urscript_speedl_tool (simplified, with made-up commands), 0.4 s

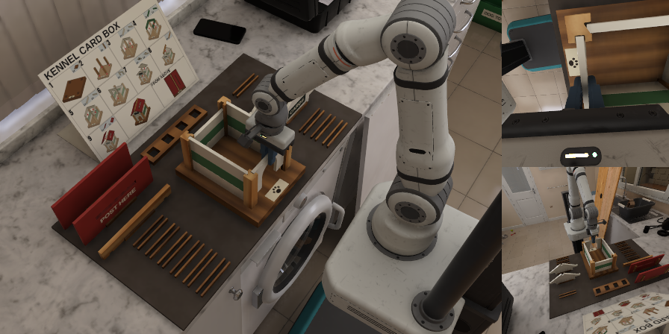R 47 1055 792, 0 100 -1, -80 0 60, 8. Base. Camera 1213, 0 81 59, 100 0 0

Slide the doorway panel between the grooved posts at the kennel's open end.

speedl(in_tool([-0.001, 0.000, 0.060, 0.00, 0.00, 0.00]), a=5)
rq_move(255)
set_base([0.000, 0.000, 0.000])
